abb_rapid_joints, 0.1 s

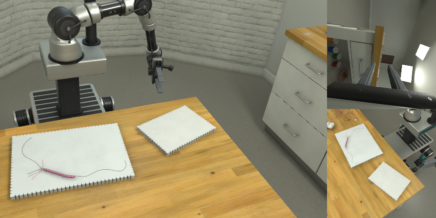R joints -98 76 4 89 -68 100 -102, 190 401 9, 97 -26 0, 0 0 100, 46. Torso joints 256. Camera 1474 -208 904, -73 36 -59, 39 92 9
MoveAbsJ [-97.8,76.3,4.3,89.4,-67.7,99.6,-101.5], vmax, fine, tool0;
g_MoveTo 46.1;
Set_torso [255.7];

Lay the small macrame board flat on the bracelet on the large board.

MoveAbsJ [-97.6,73.2,4.3,91.9,-67.8,99.7,-102.0], vmax, fine, tool0;
